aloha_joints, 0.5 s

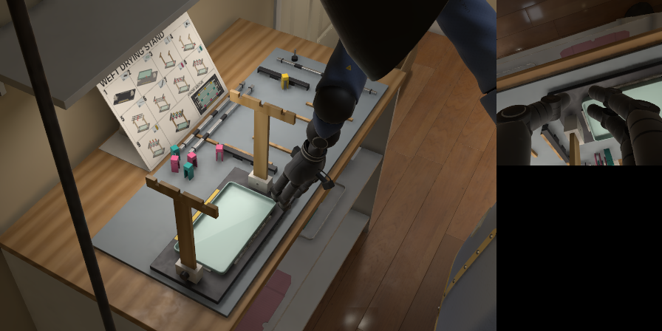R joints 128 29 -129 136 -58 -4 125, 597 -142 89, 25 -3 -97, 43 90 9, 24, tips 0 -24 177, 15 22 178, -15 23 178. Torso joints 626. Base. Camera 248 908 1318, 29 -64 -71, -91 -41 0
[2.241, 0.506, -2.259, 2.381, -1.013, -0.071, 2.186, 0.16, 0.000, -0.024, 0.177, 0.015, 0.022, 0.178, -0.015, 0.023, 0.178, 0.626, 0.000, 0.000, 0.000]

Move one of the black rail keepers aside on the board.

[2.267, 0.799, -2.382, 2.269, -0.972, 0.040, 1.590, 0.16, 0.000, -0.024, 0.177, 0.015, 0.023, 0.178, -0.015, 0.023, 0.179, 0.627, 0.000, 0.000, 0.000]
